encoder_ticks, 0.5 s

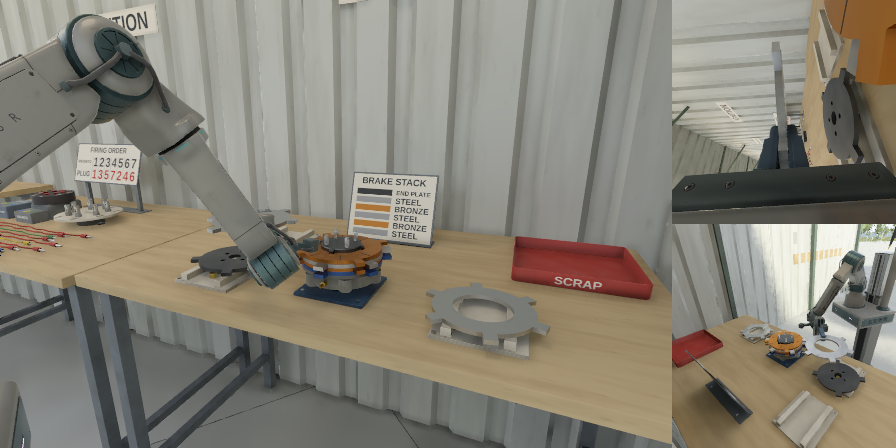R joints -45 56 -25 103 -41 -86 120, 577 438 142, 27 96 0, 2 0 -100, 8. Torso joints 511. Base. Camera 260 -328 370, 55 79 -27, 82 -57 -2
1537,2682,1765,3215,1586,1073,3414,8,511,0,0,2048

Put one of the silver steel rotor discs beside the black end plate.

1544,2786,1794,3116,1578,1040,3400,0,512,0,0,2048
